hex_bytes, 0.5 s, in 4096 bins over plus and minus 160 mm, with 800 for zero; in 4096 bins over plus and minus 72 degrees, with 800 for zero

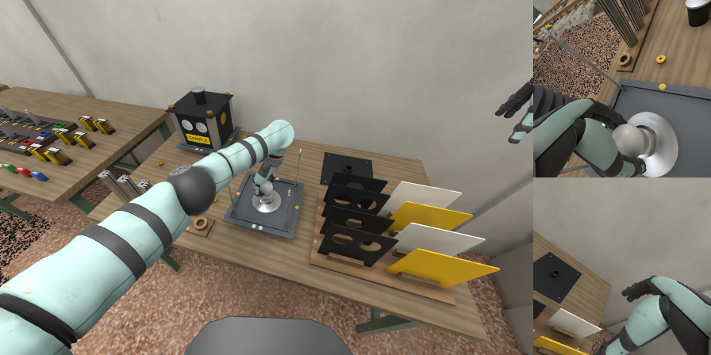R 431 188 299, 0 100 0, 53 0 85, 81, tips 13 -10 103, 18 89 104, 3 90 105. L -4 512 426, 21 95 22, 66 -31 69, 47, tips 12 -9 105, 18 -69 106, 3 -69 105. Base. Head 2 42. Camera 1394, 0 74 67, 100 1 0

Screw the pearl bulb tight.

8008008008008008000008008008008008008008008008007E97FE8037FDA0F1AF51180D8048018007F38008007EF801800800800800800
